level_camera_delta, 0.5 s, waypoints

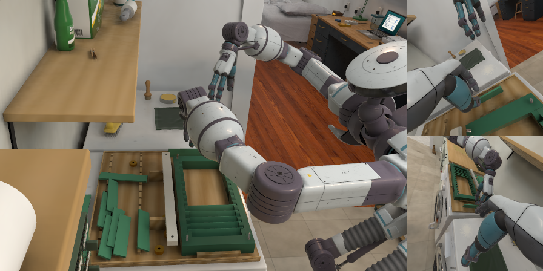R 122 631 1524, 0 100 0, -47 0 -88, 119, tips 21 -14 152, 34 130 154, 9 130 155. L 8 732 1302, -1 100 7, 13 7 -99, 16, tips 21 -39 153, 30 -76 154, 5 -76 154. Base. Camera 825, 3 48 88, 100 -7 0

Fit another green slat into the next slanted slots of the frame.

R500500500t500500500i500500500 L500522507502500501501t500500500m500500500 B500500500
